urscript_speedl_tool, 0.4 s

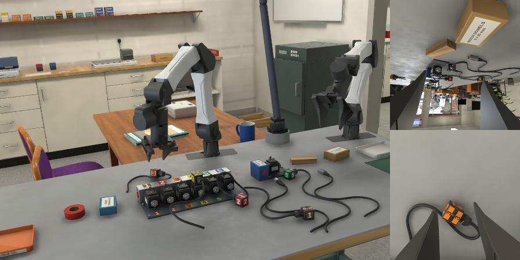R -164 488 1310, -8 99 6, 93 6 35, 50. L 475 438 1412, -50 70 -51, 64 -10 -76, 75. Camera 551, -2 29 96, 100 6 0

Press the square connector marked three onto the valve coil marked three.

speedl(in_tool([-0.045, -0.031, 0.015, -0.09, -0.20, -1.26]), a=5) # right
rq_move(75) # right
speedl(in_tool([0.000, 0.000, 0.000, 0.00, 0.00, 0.00]), a=5) # left
rq_move(0) # left
